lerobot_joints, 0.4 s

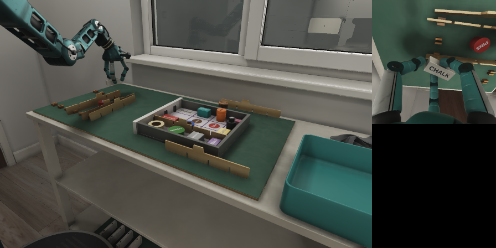R joints -25 44 67 -29 -82 -134, 616 190 105, 1 0 -100, -91 41 0, 35, tips 0 -30 153, 20 12 154, -21 12 154. Torso joints 626. Base. Camera -162 -692 407, 77 47 -43, 53 -85 1
{"j1.pos": -24.9, "j2.pos": 43.5, "j3.pos": 66.9, "j4.pos": -29.2, "j5.pos": -82.3, "j6.pos": -134.4, "grip.pos": 24, "thumb_x.pos": 0.0, "thumb_y.pos": -29.9, "thumb_z.pos": 152.8, "index_x.pos": 20.0, "index_y.pos": 11.5, "index_z.pos": 154.0, "middle_x.pos": -20.9, "middle_y.pos": 12.1, "middle_z.pos": 154.4, "t1.pos": 625.7, "forward.pos": 0.0, "left.pos": 0.0, "turn_left.pos": 0.0}

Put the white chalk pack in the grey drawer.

{"j1.pos": -14.8, "j2.pos": 44.6, "j3.pos": 65.0, "j4.pos": -32.1, "j5.pos": -84.9, "j6.pos": -128.4, "grip.pos": 14, "thumb_x.pos": 0.0, "thumb_y.pos": -30.2, "thumb_z.pos": 152.8, "index_x.pos": 15.1, "index_y.pos": 9.2, "index_z.pos": 152.1, "middle_x.pos": -16.2, "middle_y.pos": 9.3, "middle_z.pos": 152.8, "t1.pos": 625.7, "forward.pos": 0.0, "left.pos": 0.0, "turn_left.pos": 0.0}
